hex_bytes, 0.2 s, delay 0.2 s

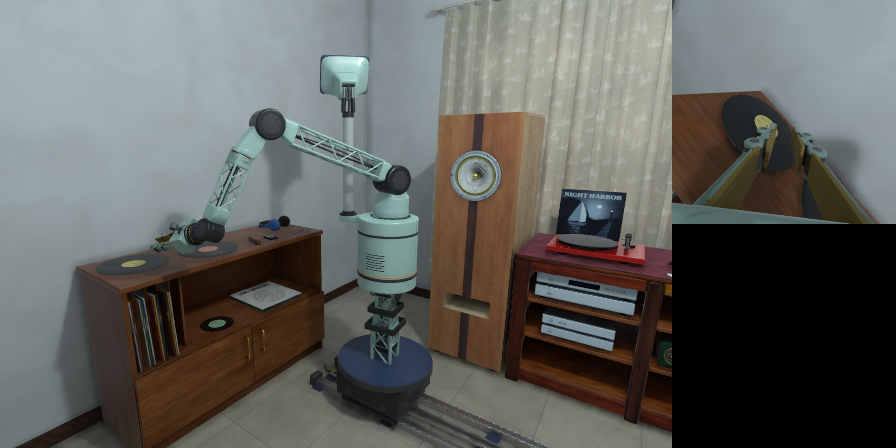R -776 436 1598, -84 28 47, 25 -58 77, 31. Base. Camera 555, 0 22 98, 100 1 0

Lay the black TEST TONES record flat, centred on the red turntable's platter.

83B7DE961804719976D38800800800
